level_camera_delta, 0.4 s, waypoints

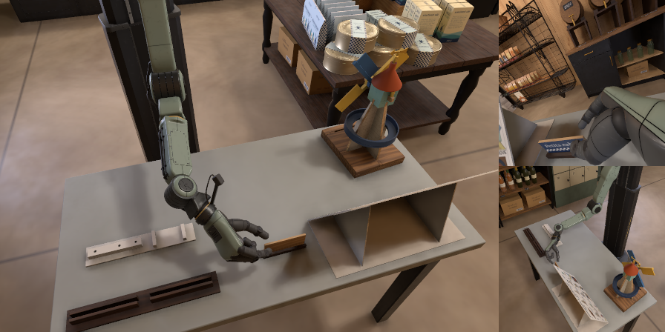R 43 807 459, 83 53 16, 14 8 -99, 13, tips 19 33 149, 21 79 150, 8 53 89, -13 48 79. Camera 876, 0 74 68, 100 0 0

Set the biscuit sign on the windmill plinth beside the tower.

R499523500500500500500t500500500i500500500m500500500r500500500
